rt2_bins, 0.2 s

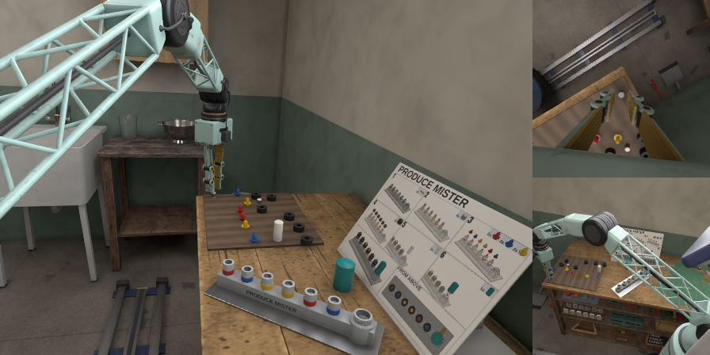R 883 580 921, 0 0 -100, 96 27 0, 30. Base. Camera 114 -346 1374, 71 62 -33, 67 -74 6

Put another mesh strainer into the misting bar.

0 129 127 122 128 128 128 212 128 128 128
